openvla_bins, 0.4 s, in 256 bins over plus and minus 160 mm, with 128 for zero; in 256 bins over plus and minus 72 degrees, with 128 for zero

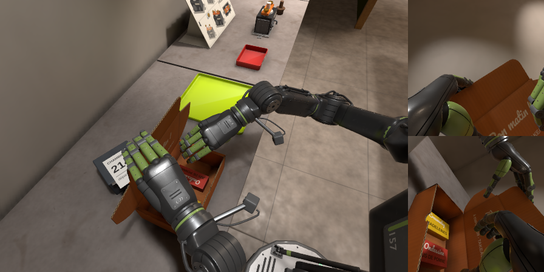R -12 44 596, -56 47 69, -60 34 -72, 71, tips 15 4 124, 21 89 125, 4 90 125, -13 90 122, -28 91 108. L -100 55 457, -49 -18 85, 36 85 39, 96, tips 15 12 123, 21 -114 121, 4 -106 125, -13 -107 122, -28 -104 102. Base. Camera 645, -2 -61 -79

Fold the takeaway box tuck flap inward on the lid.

140 81 141 108 129 148 187 128 128 128 128 128 128 128 128 128 128 128 128 128 128 128 148 158 141 128 128 128 240 128 128 128 128 133 130 128 128 128 128 128 128 128 128 128 128 128 128
